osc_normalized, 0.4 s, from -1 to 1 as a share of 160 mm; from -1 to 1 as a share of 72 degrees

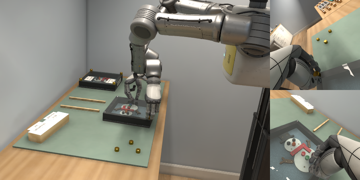R 527 -214 71, -19 17 -97, 96 24 -15, 5, tips 17 40 134, 26 61 136, 7 61 135, -11 44 71. L 428 -20 67, 0 0 -100, 21 -98 0, 9, tips 16 -38 134, 25 -63 135, 6 -63 135, -11 -47 60. Base. Camera 353 1172 635, 12 -93 -35, -99 -15 6

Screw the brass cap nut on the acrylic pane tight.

[0.000, 0.000, 0.000, 0.000, 0.000, 0.000, 0.77, 0.000, 0.000, 0.000, 0.000, 0.000, 0.000, 0.000, 0.000, 0.000, 0.000, 0.000, 0.000, -0.002, -0.005, 0.026, 0.000, -0.001, 0.211, 0.79, 0.012, 0.114, 0.038, 0.015, -0.076, 0.025, 0.001, -0.060, 0.025, 0.000, 0.000, 0.000, 0.000, 0.000, 0.000]
